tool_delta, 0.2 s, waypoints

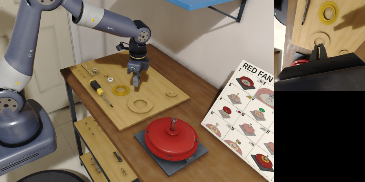R 17 587 802, -1 100 1, 28 0 96, 8. Base. Camera 715, 2 62 79, 100 -3 0

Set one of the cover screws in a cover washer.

R448469497500499500492 B500500500
